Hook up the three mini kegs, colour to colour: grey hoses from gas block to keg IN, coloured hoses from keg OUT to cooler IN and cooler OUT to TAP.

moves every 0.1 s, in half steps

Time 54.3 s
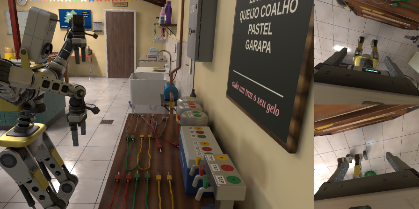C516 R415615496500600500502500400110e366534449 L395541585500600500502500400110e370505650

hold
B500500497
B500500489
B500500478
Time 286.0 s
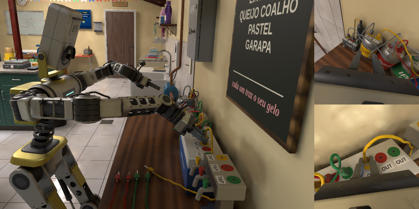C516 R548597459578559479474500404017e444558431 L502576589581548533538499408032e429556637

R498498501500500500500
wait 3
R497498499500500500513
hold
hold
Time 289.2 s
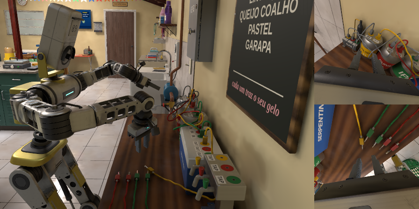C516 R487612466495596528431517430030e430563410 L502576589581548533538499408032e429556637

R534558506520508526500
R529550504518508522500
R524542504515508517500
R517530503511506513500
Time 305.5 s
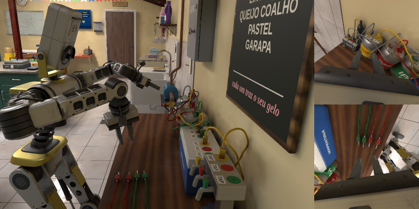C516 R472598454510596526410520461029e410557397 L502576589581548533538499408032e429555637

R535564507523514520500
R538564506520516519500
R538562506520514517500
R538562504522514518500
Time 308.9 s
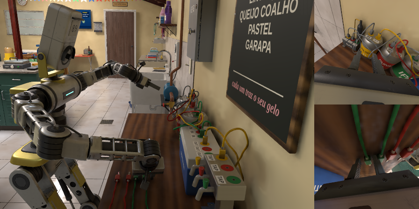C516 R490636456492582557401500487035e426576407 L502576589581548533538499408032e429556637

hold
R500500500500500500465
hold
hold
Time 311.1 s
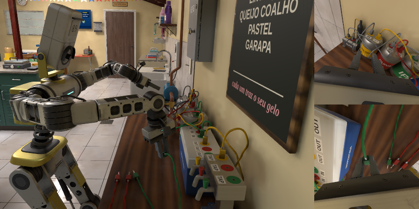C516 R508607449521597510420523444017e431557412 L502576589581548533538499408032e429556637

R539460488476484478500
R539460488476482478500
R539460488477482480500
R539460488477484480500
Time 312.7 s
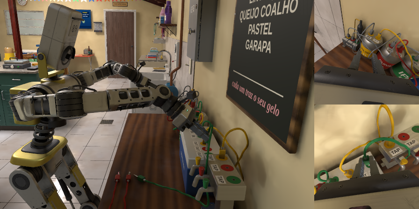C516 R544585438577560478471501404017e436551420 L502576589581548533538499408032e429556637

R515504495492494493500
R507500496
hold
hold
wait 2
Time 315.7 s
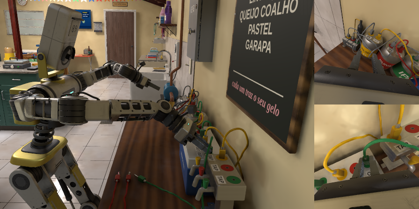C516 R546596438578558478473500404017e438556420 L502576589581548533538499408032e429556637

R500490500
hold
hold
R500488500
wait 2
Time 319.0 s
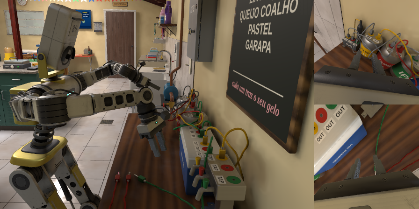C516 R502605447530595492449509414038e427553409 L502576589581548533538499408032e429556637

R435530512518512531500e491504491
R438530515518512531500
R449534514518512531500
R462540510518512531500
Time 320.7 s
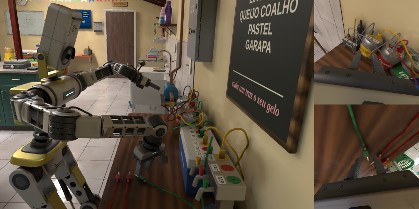C516 R486628452477595523429500429038e433565413 L502576589581548533538499408032e429556637

R500532500502498504500
R500538500
R500534500501500502500
R500524500503500501500
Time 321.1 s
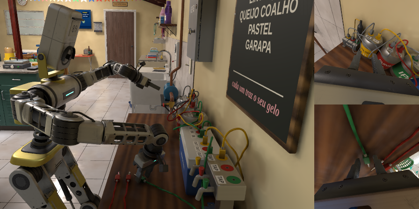C516 R487635452475594524430499429038e434569414 L502576589581548533538499408032e429556637

R498514501
R500504500500500500500
hold
hold
R500500500500500500462
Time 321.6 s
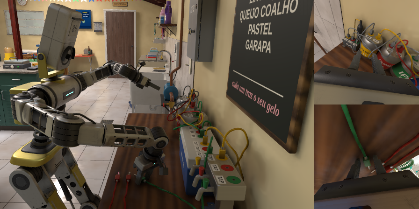C516 R486637452475594525430500428038e434570414 L502576589581548533538499408032e429556637

hold
hold
hold
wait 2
R497488499
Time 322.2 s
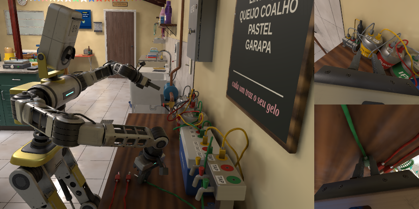C516 R486637452475594525430500428017e434570414 L502576589581548533538499408032e429556637

R497474499499500498500
R494456496495498494500
R494446492491496487500e479460479
R513442471486494480500
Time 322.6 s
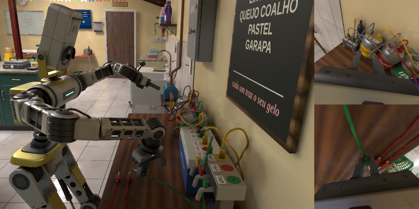C516 R485628451480596521431501428017e431565411 L502576589581548533538499408032e429556637

R533444450483494475500
R546444439481494471500
R550442438480494472500
R549442436480494472500
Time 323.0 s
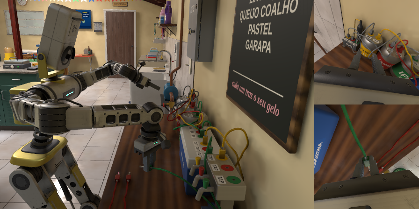C516 R494616439499600506435504424017e428558409 L502576589581548533538499408032e429556637

R549444436479492470500
R550442438480492469500
R550440438480494469500
R550440438479494470500
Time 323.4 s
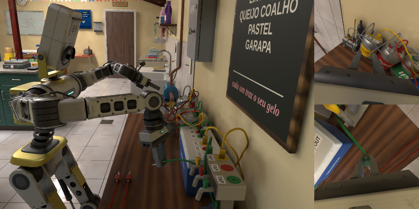C516 R505602425522597492441507420017e425553407 L502576589581548533538499408032e429556637

R550442438480494472500
R550440438481494471500
R550438438480494469500
R550438438480494469500
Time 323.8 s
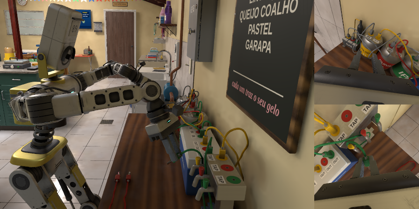C516 R516589411543588479447507416017e423550407 L502576589581548533538499408032e429556637

R550440438479494470500e493488499
R551444441479492470500e496492500
R556452446480492469500e504498503
R562466449481494471500
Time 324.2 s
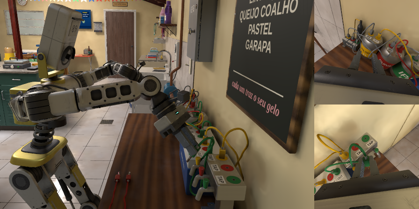C516 R528577398563572470453505412017e423549407 L502576589581548533538499408032e429556637

R565478455481494471500
R566492461482494473500
R562500467484496477500
R559506475486496480500
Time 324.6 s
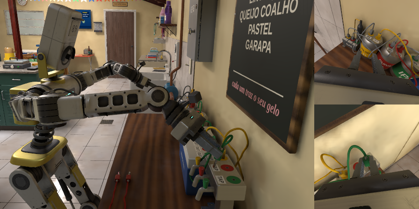C516 R542574388576554465457501410017e428552411 L502576589581548533538499408032e429556637

R553508481488496481500
R537506484491496487500
R522502489496498491500
R509500496
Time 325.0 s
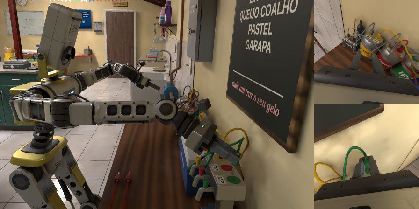C516 R551575385583543464460500408017e434557416 L502576589581548533538499408032e429556637

R503500501499500498500
hold
hold
hold
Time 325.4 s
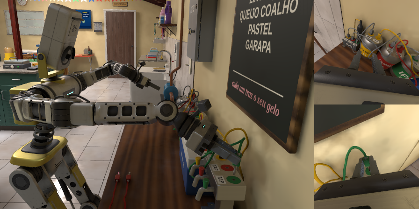C516 R551575385583542463460500408017e434557416 L502576589581548533538499408032e429556637

R497504499498502496500
R494510501498500492500
R496516502
R498518501
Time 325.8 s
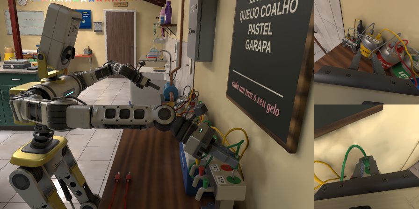C516 R550578385584539463460500408017e432558413 L502576589581548533538499408032e429556637

R501518502
R500516500
R505512497
R509514496
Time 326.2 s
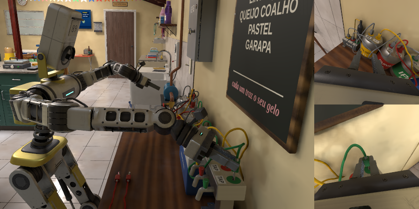C516 R551580385584539463460500408017e433559414 L502576589581548533538499408032e429556637

R505520497
R501524497501502502500
R501532497500502504500
R499542498501500506500
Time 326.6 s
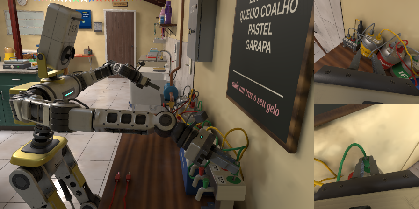C516 R551582385584539463459500409017e433560414 L502576589581548533538499408032e429556637

R499550498503500510500
R500556496
R500564496504502513500
R502574495503502516500
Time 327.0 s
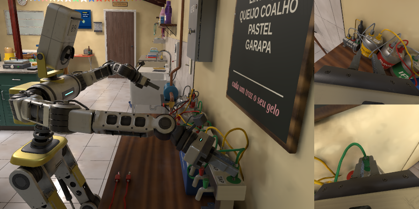C516 R551584385585538463460500408017e434561414 L501576590582547533538498408032e429556637

R502584495504502518500
R501592493
R499576494502502513500
R499572494501502511500
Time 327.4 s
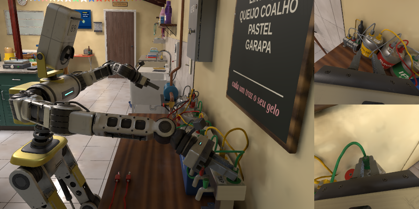C516 R551586385585538462459500409017e434563415 L501576590582547533538498408032e429556637

R500554496502500508500
R501534497501500506500
R499512498501500502500
R500494500499500498500
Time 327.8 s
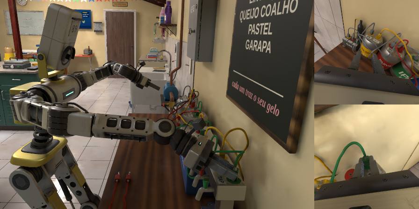C516 R551586385585537463460500409017e432562413 L502576589581548533538499408032e429556637

R500490500500500496500
hold
hold
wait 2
R498498501500500500500
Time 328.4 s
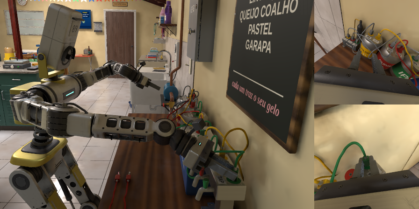C516 R551586385585537463460500409017e432562412 L502576589581548533538499408032e429556637

hold
hold
hold
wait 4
R498498501500500500515
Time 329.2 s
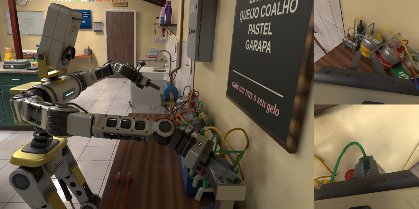C516 R551586385585537463460500408017e432562412 L502576589581548533538499408032e429556637

hold
hold
hold
R498502501
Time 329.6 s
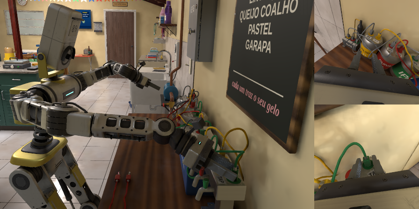C516 R550586385585537463460501408032e432562412 L502576589581548533538499408032e429556637

R488492504499500498500
R476482510
R458480519505502502500
R441482525512506505500
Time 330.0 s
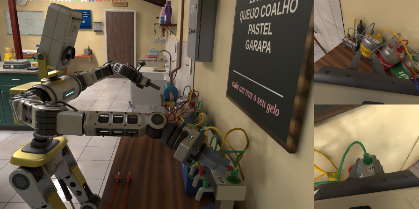C516 R543582388584538463458503409032e426560407 L502576589581548533538499408032e429556637

R434486528519508511500
R434494533526510516500
R434506539529512519500
R437516544529512519500
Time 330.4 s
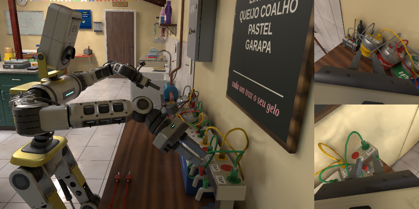C516 R528582396576554465450514414032e417556401 L502576589581548533538499408032e429556637

R439524548529512519500
R440528550529512519500
R441528552531512518500
R441528552532512520500
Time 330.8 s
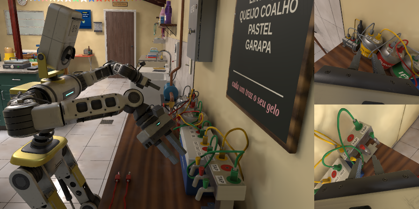C516 R515587407565571473440525424032e412556398 L502576589581548533538499408032e429556637

R441528552530512521500
R441528552529512519500e486496494
R439526552529514519500e486496494
R439526552529514519500e486500494
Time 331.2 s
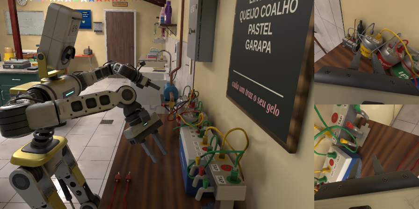C516 R501593418552584484429532437032e409555397 L502576589581548533538499408032e429556637

R442524553531512518500
R441524552531512518500
R441524552529512519500
R442524553529510519500
